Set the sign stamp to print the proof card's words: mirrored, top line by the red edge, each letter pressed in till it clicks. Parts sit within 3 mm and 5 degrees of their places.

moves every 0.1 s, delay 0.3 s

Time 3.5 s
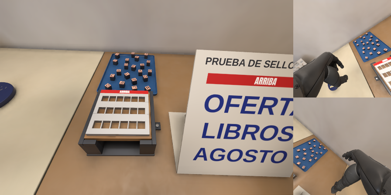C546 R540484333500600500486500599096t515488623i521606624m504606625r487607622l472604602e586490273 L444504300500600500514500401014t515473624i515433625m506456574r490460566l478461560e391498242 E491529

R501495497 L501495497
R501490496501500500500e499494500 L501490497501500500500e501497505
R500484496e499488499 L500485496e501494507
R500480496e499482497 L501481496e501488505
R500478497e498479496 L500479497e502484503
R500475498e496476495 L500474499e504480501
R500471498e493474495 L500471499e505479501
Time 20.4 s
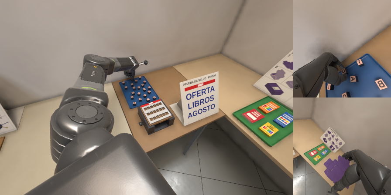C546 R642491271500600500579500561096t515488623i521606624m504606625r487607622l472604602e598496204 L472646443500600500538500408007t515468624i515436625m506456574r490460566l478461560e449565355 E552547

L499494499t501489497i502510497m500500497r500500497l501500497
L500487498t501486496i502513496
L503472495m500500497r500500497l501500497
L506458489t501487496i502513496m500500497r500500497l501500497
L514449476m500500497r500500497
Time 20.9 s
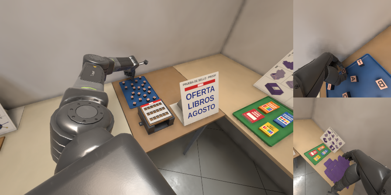C546 R642491271500600500579500561096t515488623i521606624m504606625r487607622l472604602e598496204 L472644443500600500538500408004t515467624i516438625m506456572r490460564l479461558e448565355 E552547

L522449462m500500497r500500497l500500498
L532459448500499499500m500500497r500500497l500500498
L538473439
L541488435499499500500t502487496m500500497r500499498l500499498
L540495436e502496502
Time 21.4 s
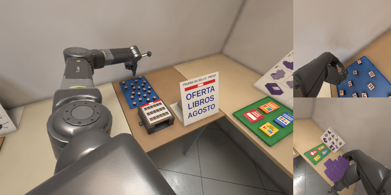C546 R642491271500600500579500561096t515488623i521606624m504606625r487607622l472604602e598496204 L478623433500600501538501408004t515466624i516439625m507456568r490460560l479461554e437556352 E552547

L541500435
L542500434m500499498r499499499l500499499
L541501434499499500500
L541500435
L539502437r500499499l500499499
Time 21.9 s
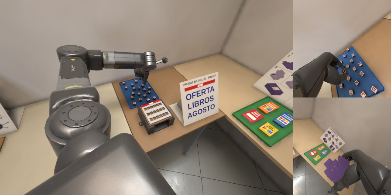C546 R642492271500600500579500561096t515488623i521606624m504606625r487607622l472604602e599496204 L498619401500600501539501408004t515466624i516439625m507456564r490459558l479460552e434554351 E552547

L535503443e538509511
L528506455e534510508
L518507470499499501500e526509505
L509507483e514505503
L503504493e506503501
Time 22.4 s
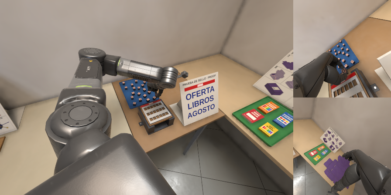C546 R642492271500600500579500561096t515488623i521606624m504606625r487607622l472604602e598496204 L516619373501600501540500409005t515466624i516439625m507455563r490458556l478458551e448559356 E552547

Le500502500
hold
hold
hold
hold
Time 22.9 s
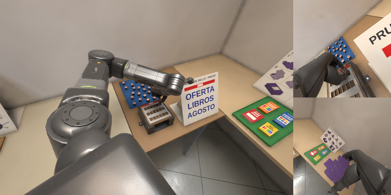C546 R642491271500600500579500561096t515488623i521606624m504606625r487607622l472604602e598496204 L520622365500600500541500409005t515466624i516439625m507455563r490458556l478458551e455561357 E552547

hold
hold
L499502498500498500500
L499505498500497500500
L500507498
L500506499
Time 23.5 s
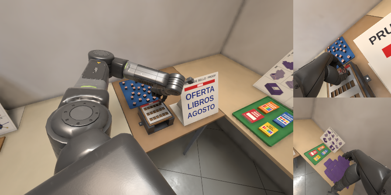C546 R642492271500600500579500561096t515488623i521606624m504606625r487607622l472604602e598496204 L520622365500600500541500409005t515466624i516439625m507455563r490458556l478458551e455561357 E552547

L500505499
L500503499
L500503499
L499503499
hold
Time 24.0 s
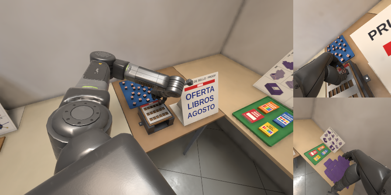C546 R642492271500600500579500561096t515488623i521606624m504606625r487607622l472604602e598496204 L520626365500600500544500410005t515466624i516439625m507455563r490458556l478458551e456563357 E552547

hold
hold
L500502499t504480493i503519493r500499500l500500501
L500506498t504475490i504524490
L500509498t504474490
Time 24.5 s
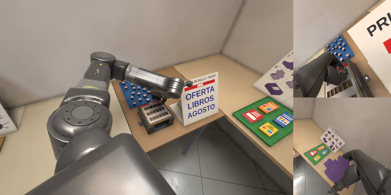C546 R642492271500600500579500561096t515488623i521606624m504606625r487607622l472604602e598496204 L520627365500600500544500410005t515466624i516439625m507455563r490458556l478458551e456563357 E552547

L499509498500499500500t504475490l501500500
L499509499
hold
Lt502476490
hold
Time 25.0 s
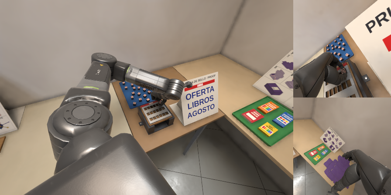C546 R642492271500600500579500561096t515488623i521606624m504606625r487607622l472604602e598496205 L521629366500600501544500410004t516466624i516439625m507455563r490457556l478458551e457564358 E552547

hold
L499505499t501488496i502512496
L499501499t501500500i500501500
L499500499t500501500i500499500
L499499499t500501500i500499500
Lt500501500i500498500
L499496498t500502500i500498500
L499491498
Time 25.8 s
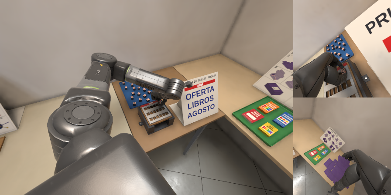C546 R642492271500600500579500561096t515488623i521606624m504606625r487607622l472604602e598496204 L521629365500600500544500410007t515468624i516437625m507455563r490457556l478458551e456564357 E552547

L499484499501500499500t500502500i500498500
L496479503501498499500t500503500m500501505r500501502l501502502
L491478508500495500500t500503500m500502507r500502506l500501503
L478485518500487500500i499499500m500502507r500501504l500502506e485490498
L465493530500479500500m500502504e478490496
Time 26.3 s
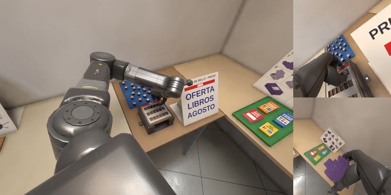C546 R642491271500600500579500561096t515488623i521606624m504606625r487607622l472604602e598496204 L520625365500600500545500410011t515470624i516435625m507455563r490457556l478458551e456563357 E552547

L455498540500473500500t500501500m500501503r500500502l500500503e473492494
L449499545500470500500m500500502l500500502e474493493
L446501547500468500500r500500502e480493494
L446505547501468500500m500499502r500500502
L446513547501468500500r500500502l501500501
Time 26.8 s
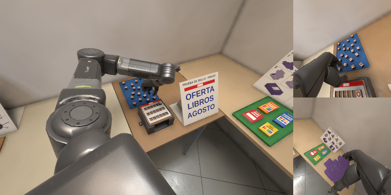C546 R642492271500600500579500561096t515488623i521606624m504606625r487607622l472604602e598496204 L508620377500600500566500425012t515473624i515433625m507458571r490459561l478460557e447559356 E552547

L447522547501468501500
L449529545500469501500m499499501r500501501
L452533543501471500500r500501501
L460531534501477500500r500501501
L470528526501483500500
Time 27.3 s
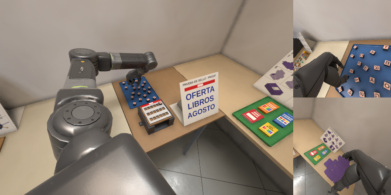C546 R642492271500600500579500561096t515488623i521606624m504606625r487607622l472604602e599496204 L481626402500600500596500473013t515473624i515433625m507457573r490459565l479461559e441558354 E552547

L483519514501490500500
L494510505501496501500
L499503500
hold
hold
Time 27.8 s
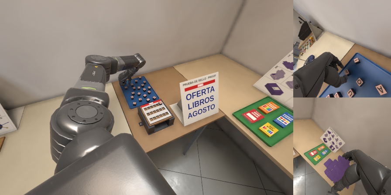C546 R642492271500600500579500561096t515488623i521606624m504606625r487607622l472604602e599496204 L462641418500600500599500511014t515473624i515433625m506457574r490460566l479461559e451566355 E552547

hold
hold
hold
hold
L501501498500500499500
L501504499
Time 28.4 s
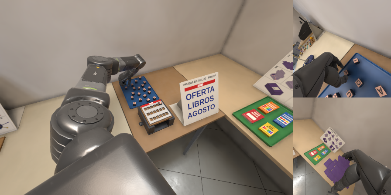C546 R642492271500600500579500561096t515488623i521606624m504606625r487607622l472604602e599496204 L462642418499600500599501511014t515473624i515433625m506457574r490460566l479461559e452566356 E552547

L501506499
L501506499t500499500i500502500
L500505499t500496500i500504500
L500503499i500505500
Li500505500
L500499498t500497500i500505500
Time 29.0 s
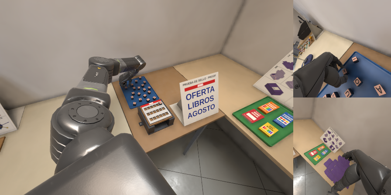C546 R642492271500600500579500561096t515488623i521606624m504606625r487607622l472604602e599496204 L462645418500600500599500511013t515473624i515433625m506457574r490460566l479461559e453568356 E552547

hold
L500497498t500501500i500502499
L500493498t501496499i501507498m500500499r500500499l500500499
L500487498t501489497i502511496m500500497r500500497l500500497e497491502
L503473495500502500500t501486496i502513496
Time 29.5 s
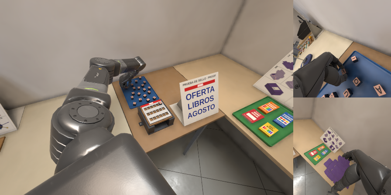C546 R642492271500600500579500561096t515488623i521606624m504606625r487607622l472604602e599496204 L462646419500600500599500511007t515469624i515438626m506457574r490460566l479461559e454568356 E552547

L509459490500506500500m500500497r500500497l501500497
L518452479500512500500t501486496m500500497r500500497
L528452470500518500500m500500497r500500497l501499498
L538461460499525500500m500500497r500500497l500500498
L546471453499530500500
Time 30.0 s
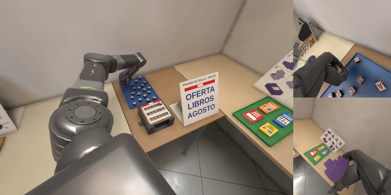C546 R642492271500600500579500561096t515488623i521606624m504606625r487607622l472604602e599496204 L464636417500600500600500507005t515469624i516441625m506456571r490460563l479461556e448563355 E552547

L550484449499533500500t502487496m500500497r500499497l500500498
L551493448500533500500
L551499447499533500500m500500497l500499498
L551500448499533500500e514501506
L549501449499533500500i502513495m500499498r499499499l500499499e519502507
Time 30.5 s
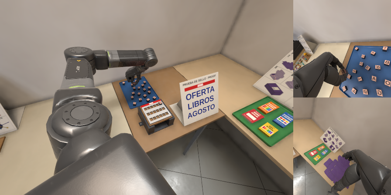C546 R642492271500600500579500561096t515488623i521606624m504606625r487607622l472604602e599496204 L483619397500600500593500464005t515468624i516441625m506456567r491460558l479460553e438556353 E552547

L548501450500532499500
L539504458499526500500
L529506469499519500500m500500499r500498499l500499500
L516506483500511500500
L507504492500505499500
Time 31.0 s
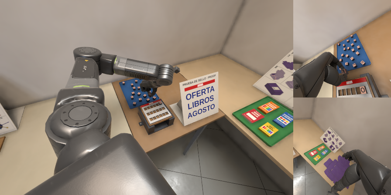C546 R642491271500600500579500561096t515488623i521606624m504606625r487607622l472604602e598496204 L508619372500600500558500419005t515468624i516441625m506455563r490459556l478459551e446558356 E552547

L501502497
hold
hold
hold
hold
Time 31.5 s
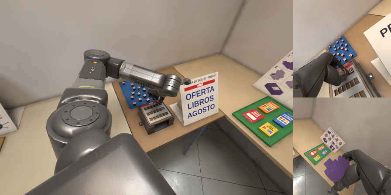C546 R642492271500600500579500561096t515488623i521606624m504606625r487607622l472604602e598496204 L517622363500600500541500409005t515468624i516441625m506455563r490457556l478458551e451561357 E552547

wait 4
L499502499499499500500
L499505500499498499500
L499507500499498499500
L499506500
L499505499
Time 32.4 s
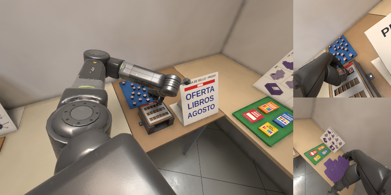C546 R642492271500600500579500561096t515488623i521606624m504606625r487607622l472604602e598496204 L516623363500600499542499409005t515468624i516441625m506455563r490457556l478458551e451561357 E552547

L500504498
L500503498
L500503499
hold
hold
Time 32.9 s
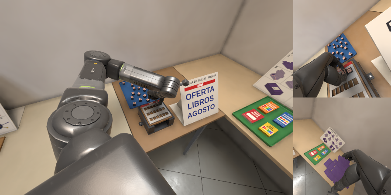C546 R642492271500600500579500561096t515488623i521606624m504606625r487607622l472604602e598496204 L516626364501600498543498410005t515468624i516441625m506455563r490457556l478458551e451562357 E552547

hold
L499502498t503480493i504519493m500500501
L499506498t503475491i504523490
L500508499i504524489
L500509499m500500499
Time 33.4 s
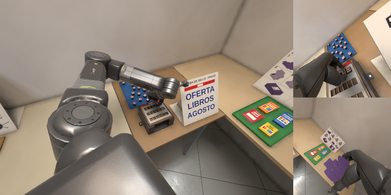C546 R642492271500600500579500561096t515488623i521606624m504606625r487607622l472604602e598496204 L516627364501600498543498410005t515468624i516441625m506455563r490457556l478458551e451562357 E552547

Li502524490
Lt503477492
L499508499499500501500
Lt503479493i504522491
Lt503480493i504521492
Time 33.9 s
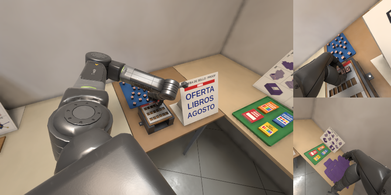C546 R642492271500600500579500561096t515488623i521606624m504606625r487607622l472604602e598496205 L516629364502600499543498410004t514467624i516441625m506455563r490457556l478458551e452563357 E552547

L499506498t502490497i502511496
L500503499t499500500i499500500
L500501499t499501500i499499500
L500499499t500501500i499499500
L499498498t500502500i499498500
L499498498t500502500i499498500
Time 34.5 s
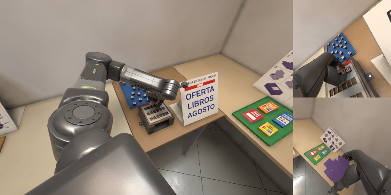C546 R642491271500600500579500561096t515488623i521606624m504606625r487607622l472604602e599496205 L516629364501600499544498410006t514468624i517440625m506455562r490457556l478458551e452563357 E552547

L499494498t500502500i499497500
L500488498502500501500t500501500i499498500
L498481503502501501500t501502500i500496500m500500502r500501502l500500502
L494478511501502501500i500497500m500501507r500502506l501502505
L484482527500505500500m500501505r500502504l501503504
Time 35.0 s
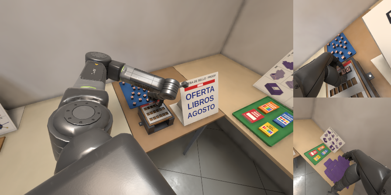C546 R642492271500600500579500561096t515488623i521606624m504606625r487607622l472604602e598496204 L516628364501600498543498410010t514472624i515437625m506455562r490457556l478458551e451563356 E552547

L474493544500509500500m500501507r500503504l501502505
L466506558500512500500m500500505r500502503l500500503
L463518564500513500500m500500505r500501503l500500503
L462527565501513499500r500500502
L462533566501513499500m500500502r500500502
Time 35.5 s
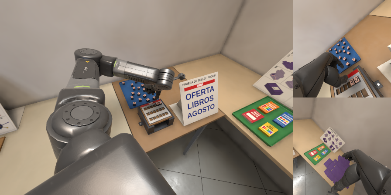C546 R642492271500600500579500561096t515488623i521606624m504606625r487607622l472604602e598496204 L512621371500600499539500408014t515473624i515433626m506456568r490459561l479460555e442558354 E552547

L464534562501513500500
L470532553501511500500r500499501
L478524538501508499500r500499501
L489514520501504499500
L496506506501502500500l500500501
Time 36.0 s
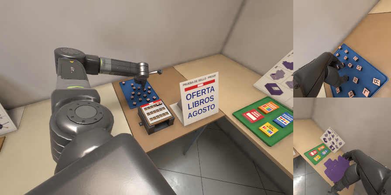C546 R642491271500600500579500561096t515488623i521606624m504606625r487607622l472604602e599496204 L492634407499600499515499401014t515473624i515433626m506457574r490461565l478461559e431556349 E552547

hold
hold
hold
hold
hold
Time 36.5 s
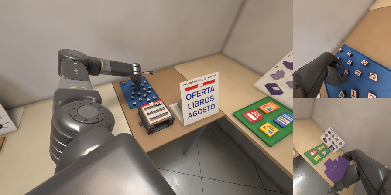C546 R642492271500600500579500561096t515488623i521606624m504606625r487607622l472604602e599496204 L486642418499600500507500400014t515473624i515433626m506457574r490460566l478461560e432557349 E552547

hold
hold
L501502498e503498502
L501505498500500499500
L501506499
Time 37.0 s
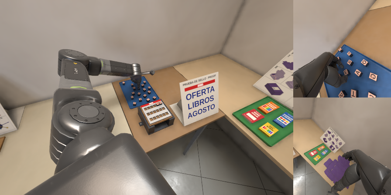C546 R642492271500600500579500561096t515488623i521606624m504606625r487607622l472604602e599496204 L486642418500600500507500400014t515473624i515433626m506457574r490460566l478461560e432557349 E552547

L500507499t500499501i500503500
L500505499t500496501i500505500
Lt500496500i500506500
L500500499t500494500i500506500
Lt500496499i500503499
